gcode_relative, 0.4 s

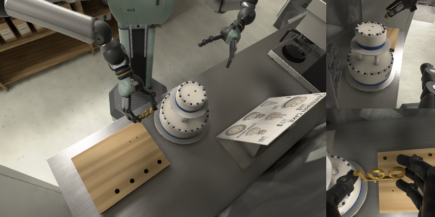R 600 -62 251, 69 33 -64, 42 -91 -1, 73, tips 0 -46 145, 23 33 146, 0 45 146, -23 32 146. L 369 285 283, 61 -74 -29, -77 -64 0, 126, tips 0 76 145, 23 -74 147, 0 -74 147, -23 -74 147. Camera 940 -121 932, -45 17 -88, 18 98 10

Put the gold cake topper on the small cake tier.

T1 G91 G1 X-20.3 Y59.5 Z62.5 A0.0 B0.0 C-0.2 S57.5
T1 M100 (thumb) 0.0 1.5 0.1
T1 M100 (middle) 0.0 -1.6 -0.1
T1 M100 (ring) 0.0 -1.0 0.5
